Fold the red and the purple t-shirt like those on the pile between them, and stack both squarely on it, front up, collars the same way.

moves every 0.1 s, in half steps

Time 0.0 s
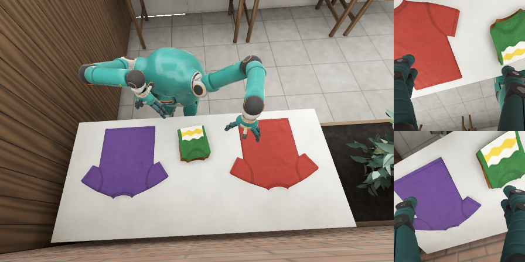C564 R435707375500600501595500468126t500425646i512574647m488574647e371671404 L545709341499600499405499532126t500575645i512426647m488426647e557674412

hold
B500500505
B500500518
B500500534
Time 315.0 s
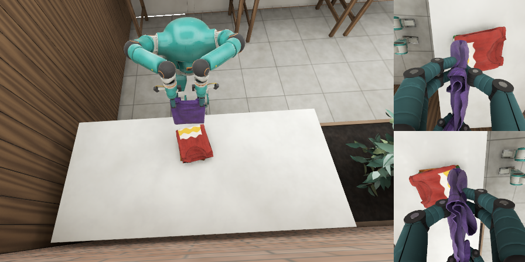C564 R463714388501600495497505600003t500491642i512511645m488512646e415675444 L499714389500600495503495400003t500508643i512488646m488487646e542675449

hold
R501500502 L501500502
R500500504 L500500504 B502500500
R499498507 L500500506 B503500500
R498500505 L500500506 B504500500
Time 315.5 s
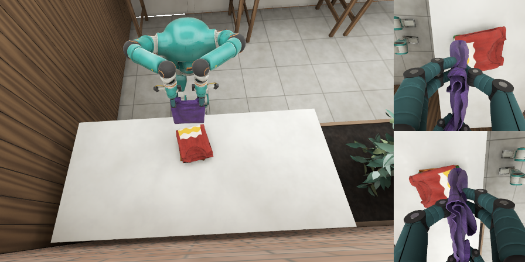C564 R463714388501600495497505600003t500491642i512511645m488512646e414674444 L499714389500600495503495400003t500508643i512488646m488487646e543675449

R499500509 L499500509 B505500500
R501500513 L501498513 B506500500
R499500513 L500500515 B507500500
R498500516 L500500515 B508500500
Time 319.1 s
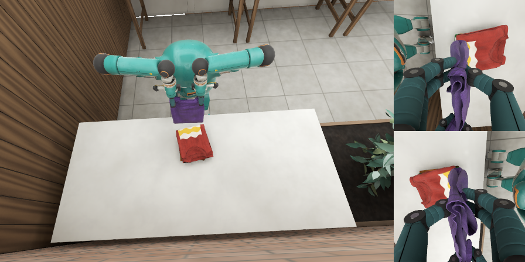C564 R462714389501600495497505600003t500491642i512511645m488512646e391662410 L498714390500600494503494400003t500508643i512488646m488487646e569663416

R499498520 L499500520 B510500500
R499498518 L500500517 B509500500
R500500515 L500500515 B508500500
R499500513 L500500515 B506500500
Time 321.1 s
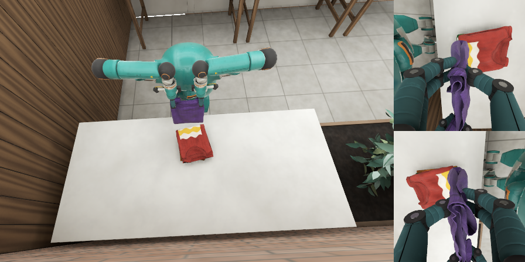C564 R462715389500600497496503600003t500491642i512511645m488512646e390663403 L498715390500600497504497400003t500508643i512488646m488487646e570663411

R501518491509494501500e502522473 L502516495509494501500e502520478
R503516490509494501500e505520474 L501516497509496501500e503518480
R503516490509496501500e505520476 L501516497509496501500e503518480
R502516488509496501500 L502516495511494500500e503520481
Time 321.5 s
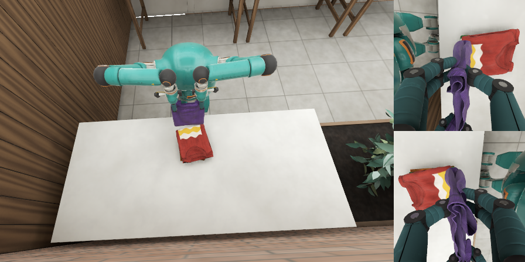C564 R463719387500600505492495600003t500491642i512511645m488512646e391668398 L498719390499600505508505400003t500508643i512488646m488487646e571667406

R501516487509494501500 L504514494511494500500e503520481
R501516487510494503500 L504514494509496501500e503520481
R503514486510494503500 L502512495509496501500e504520483
R503514486509496501500 L504512494509494501500e502520484
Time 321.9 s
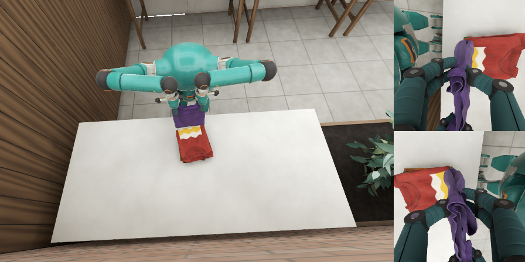C564 R463723384498599512487488598003t500491642i512511645m488512646e393670394 L499722388498599512512512401003t500508643i512488646m488487646e571672402

R503512486509496501500 L503512492509494501500e502520484
R503510486509496501500 L503510490509496501500
R504510483509498501500 L504512488509498501500
R503510481509498501500 L505510485509498501500
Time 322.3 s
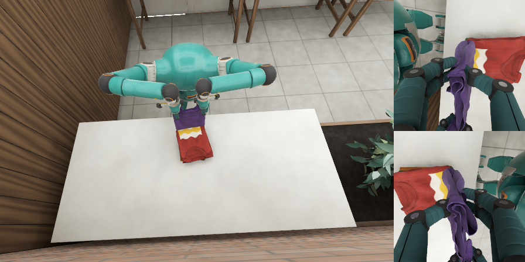C564 R464725381497598519485481597003t500491642i512511645m488512646e395673391 L500725386497598518515519403003t500508642i512488646m488487646e572676399

R503510480507498501500 L503508481509498501500
R504508477507498501500 L504508479507498501500
R503508475507498501500 L505510476507498501500
R503508475509498501500 L505510476507498501500
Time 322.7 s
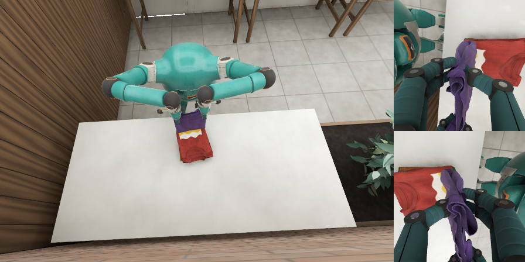C564 R465727376496597524484475596003t500491642i512511645m488512646e398676387 L501727382496597524516525404003t500507642i512488646m488487646e571678396

R504510477510498503500 L504510477509498501500
R503512475507500501500 L503512475507500501500
R505514474507500501500e517508489 L505514474507500501500
R505516474507500501500 L505514474507500501500
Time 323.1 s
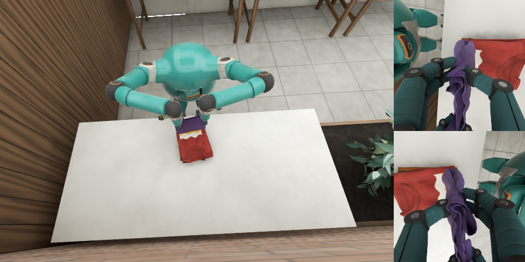C564 R466729371495595530484470594003t500491642i512511645m488512646e402679384 L501729377495595529516530406003t500507642i512488646m488487646e570682394

R505516474507500501500 L505516474507500501500
R504518473507500501500 L506518472507500501500e491512489
R503520471507500501500 L506520472507500501500
R503522471507500501500 L506520472507500501500
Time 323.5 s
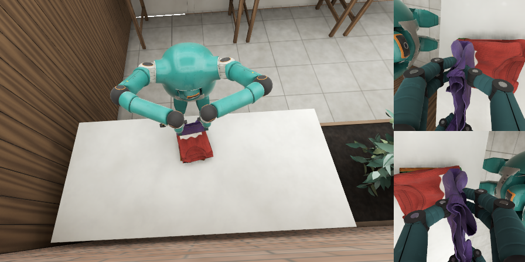C564 R467733364494593536484464592003t500491642i512511645m488512646e406683381 L502733371494593535516536408003t500507642i512488646m488487646e569685391

R505522470507500501500 L507522469506500500500m500513495
R505522470507500501500 L506524467506500500500
R504522473505500502500 L505522470507500501500
R501514482503500501500e515508494 L503514481
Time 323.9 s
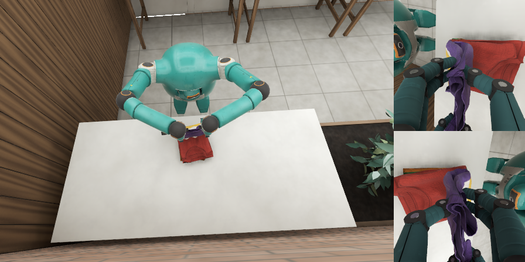C564 R468738358493591540484459590003t500491642i512511645m488512646e411688377 L503738364493591540515541410003t500507642i512488646m488487646e566689387

Re506498500
hold
R501500502
hold
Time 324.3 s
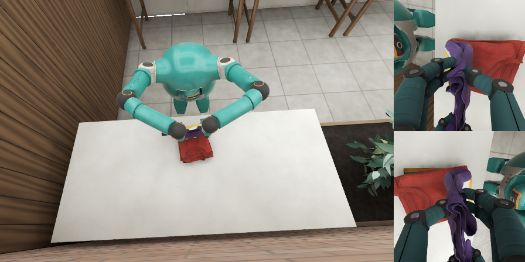C564 R468738358493591540484460590003t500491642i512511645m488512646e412688377 L503738364493591540515541410003t500507642i512488646m488487646e566690387

hold
hold
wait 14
R497488508497500499500 L499490509497500499500
R492478518493500499500 L495478519493500499500
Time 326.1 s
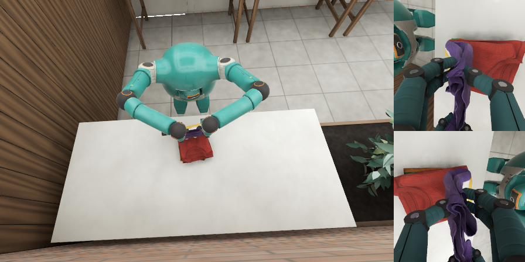C564 R468738358493591540484460590003t500491642i512511645m488512646e411687378 L503738364493591540515541410003t500507642i512488646m488487646e566689387

R493472525491500499500 L493472525491500499500e507474517
R493474525491500499500 L495474524491500499500
R494478522493502499500 L496478521493500499500
R494478522493502499500 L494480522493500499500
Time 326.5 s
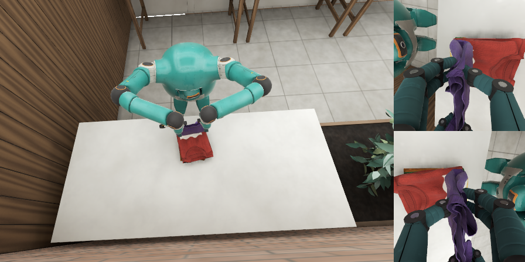C564 R466732364494594533485466593003t500491642i512511645m488512646e406683381 L502732370494594533516534407003t500507642i512488646m488487646e568685390

R495478524493500499500 L495480524493500499500
R495480524493500499500e482478518 L495480526493500499500
R495484524491500499500 L496482523493502499500
R495486524491500499500 L496484523493502499500
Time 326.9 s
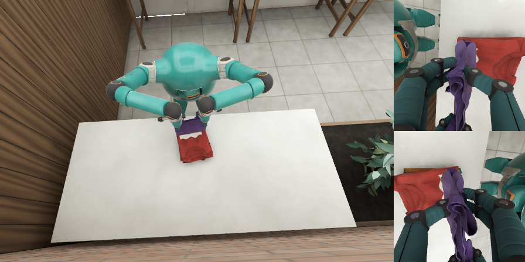C564 R465728369495596527485472595003t500491642i512511645m488512646e402678385 L501728375496596528515528405003t500507642i512488646m488487646e569681393

R495486524493500499500 L495486526493500499500
R493486526495500498500 L494486528494500500500e504482516
R495486530496500500500 L495488530496500500500e504482516
R494488533496500500500 L496488532496500500500
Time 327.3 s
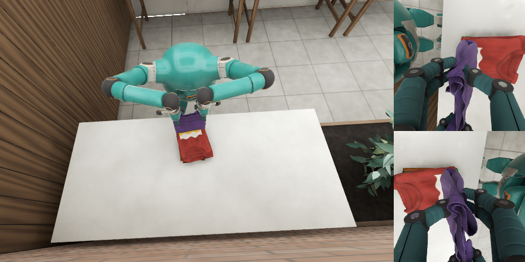C564 R464725374496597523484477596003t500491642i512511645m488512646e398675388 L500725379496597523515523404003t500507642i512488646m488487646e570678396

R493488531496500500500 L496490532496500500500
R495490530496500500500 L496490532495500498500
R496492527496500500500 L497490529495500498500
R496492523495500498500 L497492525496500500500
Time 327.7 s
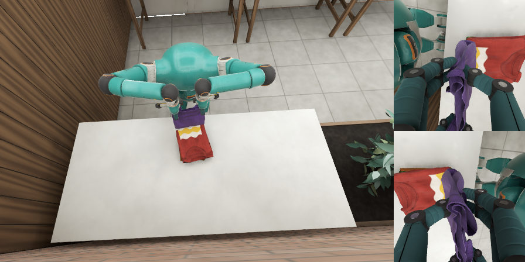C564 R463723380497598519484480597003t500491642i512511645m488512646e395673390 L499723386497598519515519403003t500507642i512488646m488487646e571675399

R496494517495500498500e489502505 L498496516496500500500e504502500
R497496510496500500500e493506499 L499498509e502508495
R499502503500500500500 Le502508495
R501504497504500500500 L502504499503500501500
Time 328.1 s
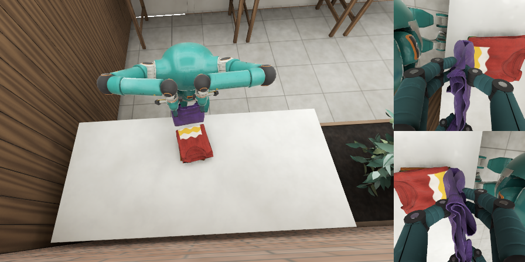C564 R463722384497599516484484597003t500491642i512511645m488512646e393674391 L498722389497599516516516403003t500507643i512488646m488487646e571676398

R500508494507500501500 L502508495504500500500
R501512491 L501512491506500500500
R502514488505500502500 L502514488507500501500
R502516488507500501500 L502516488507500501500
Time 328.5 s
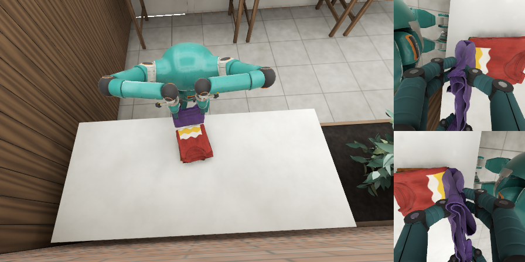C564 R463725382496598520484480597003t500491642i512511645m488512646e394676389 L498725388497598520515521403003t500507643i512488646m488487646e571678397

R502516488506500500500 L504516488506500500500
R501516487504500500500 L503514486504500500500
R500514485505500502500 L503514486505500502500
R502514484507500501500 L502514484507500501500
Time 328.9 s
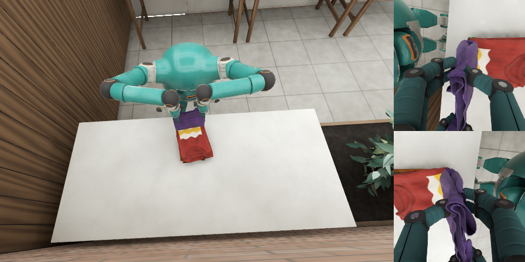C564 R463728379496597525485475596003t500491642i512511645m488512646e396678386 L499728385496597525515525404003t500507643i512488646m488487646e572681395

R504514483507500501500 L503514481506500500500
R503516480507500501500 L503516481506500500500
R503516480507500501500 L504516479507500501500
R502516478507500501500e513508490 L505516476507500501500
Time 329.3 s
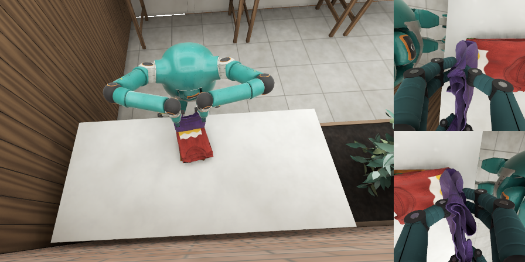C564 R464731376495595529485470594003t500491642i512511645m488512646e398682383 L499731382496596529515530406003t500507642i512488646m488487646e571684392

R503516475507500501500e515502494 L505514474507500501500
R505516474506500500500e519504492 L505516474506498500500
R504516473506500500500 L506518472504500500500e492510490
R503518471507500501500 L505518470505500502500e492508490
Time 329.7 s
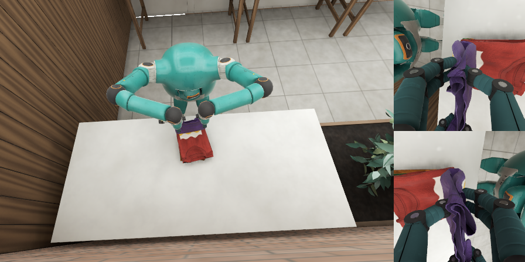C564 R465735370495594535485465592003t500491642i512511645m488512646e402683382 L501735375495594535515535407003t500507642i512488646m488487646e570687390

R505518470505500502500 L504518468507500501500e490506491
R505518470505500502500 L505518470506500500500e487508490
R501510482 L503510481e493506494
R500502494 Le499502498
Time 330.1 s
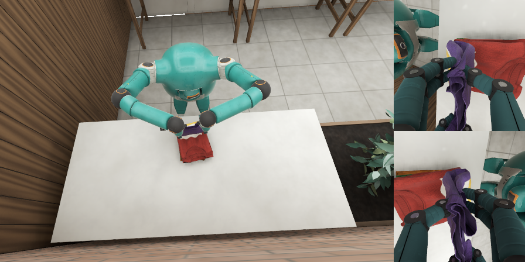C564 R466738364494592539486461591003t500491642i512511645m488512646e406686379 L501738370494592539515539409003t500507642i512488646m488487646e568689388

L501498502500500500500
L501500502
hold
hold
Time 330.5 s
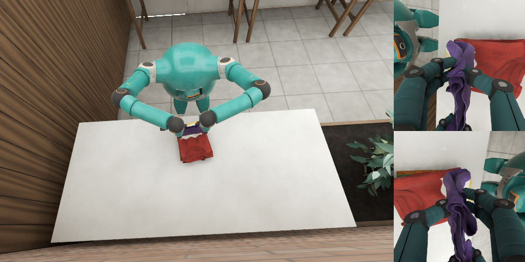C564 R466738364494592538485461591003t500491642i512511645m488512646e406686379 L501738370494592539515539409003t500507642i512488646m488487646e568689388

hold
hold
hold
R501512487502500499500 L503512486503500501500
R505524474504500500500 L504522473504500500500
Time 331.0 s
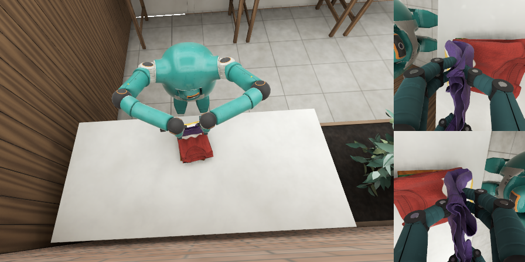C564 R466740362494592539485461591003t500491642i512511645m488512646e407687378 L502740368494592540514540410003t500507642i512488646m488487647e567690387

R506530467507500501500 L506528467504500500500
R505526470 L505528470504500500500
R504526473504500500500 L506526472504500500500
R503526475504500500500 L504524473504500500500e487514490
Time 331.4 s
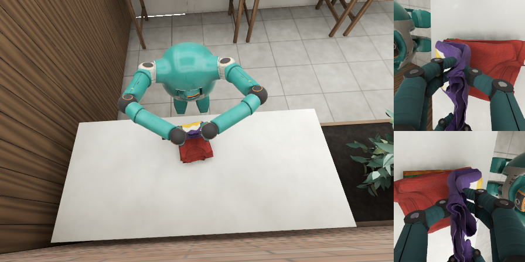C564 R467745356493590543486457589003t500491642i512511645m488512646e412692375 L503745361493590543514543411003t500507642i512488646m488487647e565695384

R503526475504500500500 L505526474504500500500e487514490
R503524475504500500500 L505526474503500501500e490514491
R504524477504500500500 L504524477503500501500
R504524479504500500500 L504524479504500500500
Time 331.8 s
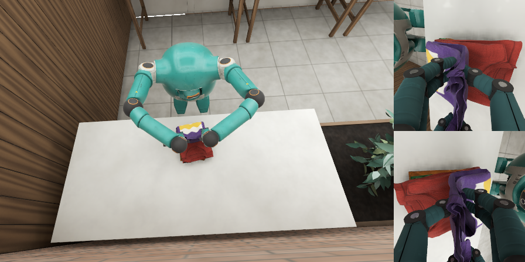C564 R468751350493589546486454587003t500491642i512511645m488512646e416697373 L504751356493589546514546412003t500507642i512488646m488487647e562698382

R503524481503500501500 L505524481
R501524482 L503524481
R502522484 L502522484
R502522484 L504520483
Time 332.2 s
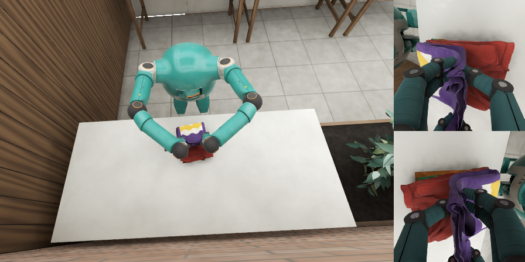C564 R469756347493588547486453587003t500491642i512511645m488512646e420702372 L504756352493588546514547413003t500507642i512488646m488487647e560701380

R502522484 L504522483
R502520484 L502522484
R501520487 L503520486
R501520487 L503520486
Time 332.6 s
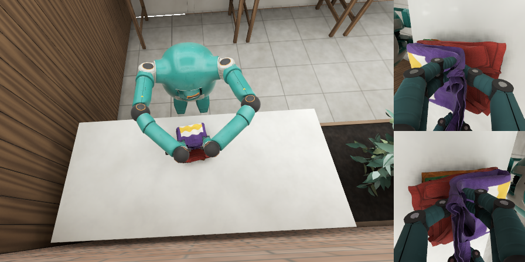C564 R469760343493588546486453587003t500491642i512511645m488512646e423705371 L505760349493588546514547413003t500507642i512488646m488487647e558705379

R501520487e516510498 L502520488
R502520488e513508499 L502520488
R503518490e514510498 L502518488
R501518491 L503516490
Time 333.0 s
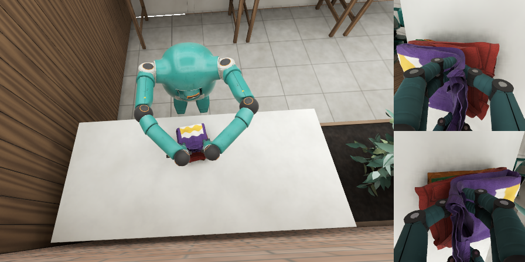C564 R470764341493588546486453587003t500491642i512511645m488512646e426708370 L505764347493588546514547413003t500507642i512488646m488487647e557707377

L502510495
hold
R500500500
hold
L500500500
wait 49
Rt500510496i500491496m500489496
Rt500508497i500492497m500490496 Lt500493498i500509497m500511496
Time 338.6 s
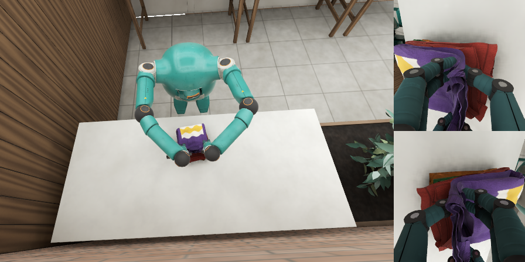C564 R470765340493588546486453587003t500491643i512511645m488513646e427709370 L505765346493588546514547413003t500507642i512488646m488487647e556708377

Rt500507497m500491496 Lt500502501i500502499m500504498
Rt500504498i500495498m500493497 Lt500508503i500497501m500499500
Rt500498501i500500499m500498499 Lt500509503i500496501m500498500
Rt500493503i500504501m500502501 Lt500507502
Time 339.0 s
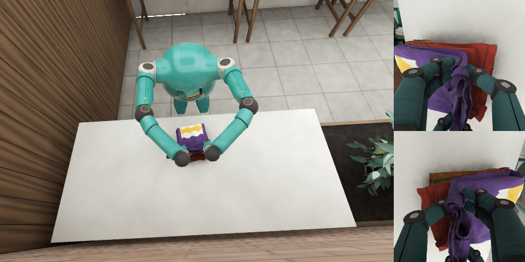C564 R470765340493588546486453587007t500489644i512512646m488513646e427709370 L505765346493588546514547413013t500516646i512485647m488485647e556708377

Rt500491503i500506501m500505501 Lt500507501i500497500m500496500
Rt500491501i500507501m500506500 Lt500504500i500497500
Ri500504500m500505500 Lt500501500
Rt500498500m500502500 Lt500499499
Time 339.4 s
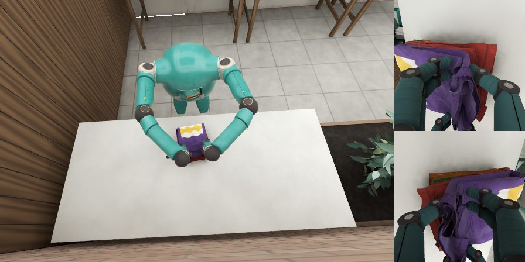C564 R470765340493588546486453587022t500479646i512518646m488519647e427709370 L505765346493588546514547413020t500519646i512482647m488482647e556708377

Rt500499500i500503500m500502500 Lt500501499i500497500m500497500
hold
R500498500i500502500 L499498498t500502500m500498500
Rm500501500
Rt500497500i500503500m500503500 Lt500503500i500497500m500497500
hold
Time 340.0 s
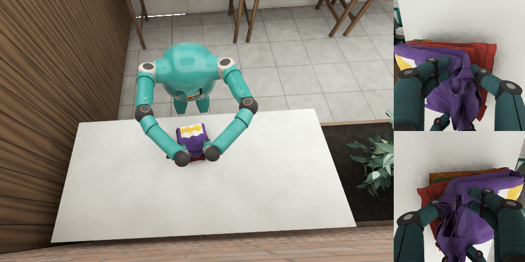C564 R470765340493588546486453587026t500478646i512521646m488521647e427708370 L505765346493588546514547413026t500522645i512479647m488479647e556708377

R501500497i500502500 Lm500498500
hold
Rm500501500 Lt500501500
R499500498497500499500 L501500497497500499500
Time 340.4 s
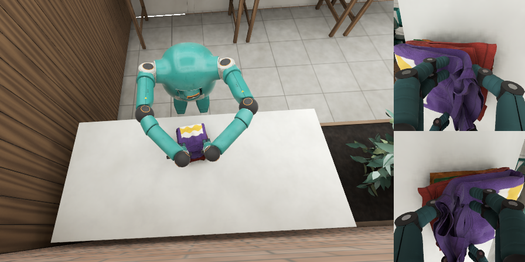C564 R470765340493588546486453587030t500476646i512523646m488523647e427709370 L505765346493588546514547413030t500524645i512477647m488477647e556708377

R500498494493500499500t500499500i500501500m500501500 L501498493493500499500t500501500i500499500m500499500
R502498488491500499500 L502498488491500499500e502484506
R505498485491500499500t500499500i500501500m500501500 L502498484491500499500t500501500i500499500m500499500e497484503
R503500481491500499500i500501500 L503498481490500497500m500499500e498496501
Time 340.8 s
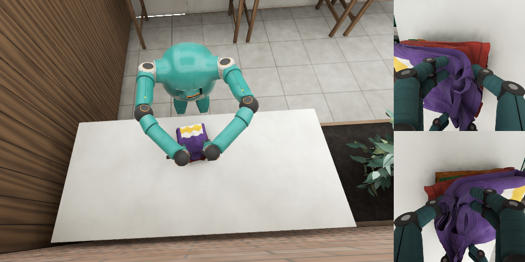C564 R470765338493591541485458590032t500475646i512524647m488524647e427707371 L506765343493591541514542410032t500525645i512476647m488476647e556706378

R503500480491500499500t500499500i500501500m500501500 L504498479490500497500t500501500i500499500m500499500e496496500
R504496479490500497500m500501500 L504498479491498499500e498494501
R503498481490500497500 L503498480491500499500
R503498481491500499500 L503498481491500499500
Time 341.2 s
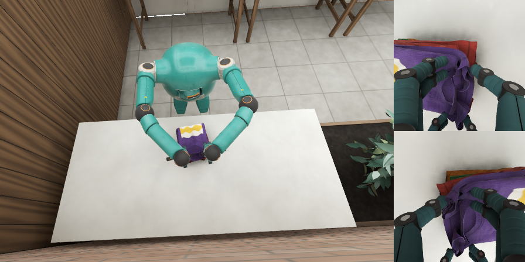C564 R471765334494593535485464592033t500474646i512525647m488525647e428707371 L506765339494593536515536408033t500526645i512476647m488475647e555705378

R503498481491500499500 L501498482491500499500
R503498481491500499500 L503498481490500497500
R501498482493500499500 L501498482492500497500
R502498484493500499500 L502498484493500499500
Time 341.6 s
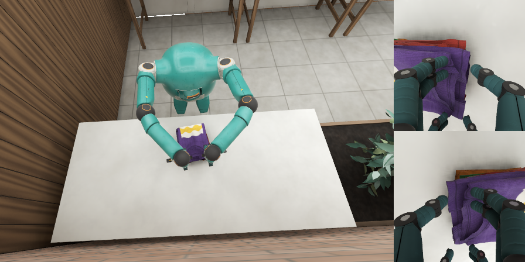C564 R472764329495596529484471594034t500474646i512525647m488525647e429707371 L507764335496596529515529406033t500526645i512475647m488475647e555704378

R503498486492500497500 L503496486491500499500
R503496490490500497500 L503496490491500499500
R501496493491500499500t500499500i500501500m500501500 L500496494493500499500t500501500i500499500m500499500
R500492496491500499500 L500492496491500499500
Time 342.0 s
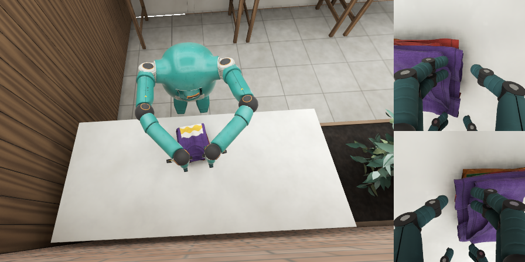C564 R472764326496597523484477596034t500474646i512525647m488525647e428705371 L507764332497597523516523404034t500526645i512475647m488475647e555703378

R500490500491500499500i500501500m500501500 L500488500491500499500t500501500i500499500m500499500
R501482502491500499500i500501500 L501482502491500499500m500499500
R498474501491500499500t500499500i500501500m500501500 L501476502491500499500t500501500i500499500m500499500
R500468500490500497500i500501500e484468509 L499470503491500499500
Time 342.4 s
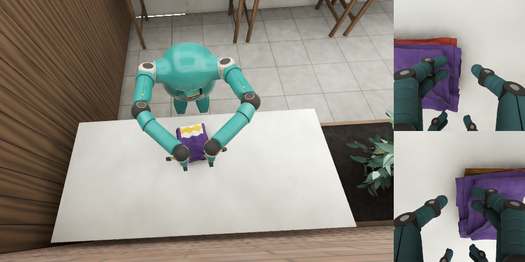C564 R472760326497599516484484597036t500473646i512526647m488526647e424701372 L508760332497599516516516403036t500527645i512474647m488474647e558700380

R500466500490500497500t500499500i500501500m500501500 L499466503490500497500t500501500i500498500m500499500
R501460502491500499500t500499500i500501500m500501500 L501460502490500497500t500501500m500499500e502470510
R499456503493500499500t500499500i500502500m500502500 L501456502493500499500t500501500m500498500e503468514
R499452503492500497500t500499500 L501452502493500499500t500501500
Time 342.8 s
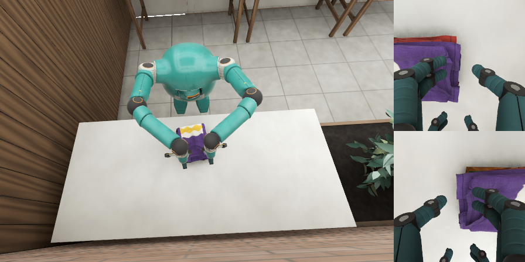C564 R472752327498600510484490598038t500472646i512527647m488527647e421695374 L508752332499600509516509402038t500528645i512473647m488473647e559694382

R501452502490500497500i500501500m500501500 L499452503491500499500
R498470501 L498470501
L500490500
hold
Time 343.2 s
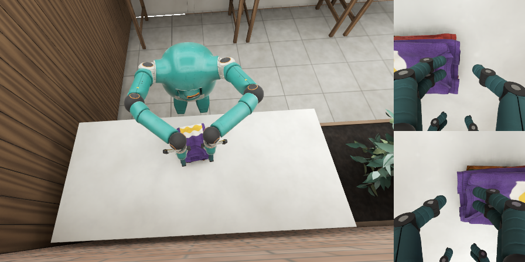C564 R472745327499600505484495599040t500471646i512528647m488528647e420691375 L507745333499600505516505401040t500529645i512472647m488472647e560691383

hold
R491498510498500501500t500497500i500502500m500502500 L508498510497500499500t500503500i500497500m500498500
R480496519t500496500i500504500m500503500 L515496520t500504500i500496500m500497500
R473494524497502499500t500495500i500505500m500505500 L519494525497500499500t500505500i500495500m500495500
